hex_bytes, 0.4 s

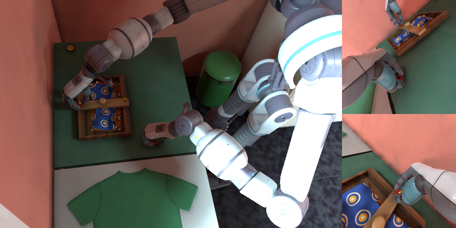R -261 1285 772, 0 100 -1, -89 0 -45, 17, tips 22 36 154, 34 71 155, 9 75 154. L 71 1329 629, 1 100 0, 100 -1 -1, 14, tips 21 -38 154, 34 -71 155, 9 -72 154. Base. Camera 1349, 9 86 50, 99 -11 0

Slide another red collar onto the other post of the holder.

7F8807805800800800D0C7FD7D480380282A80180182C803800800800800800800FF7800800800800800800800800800800800800
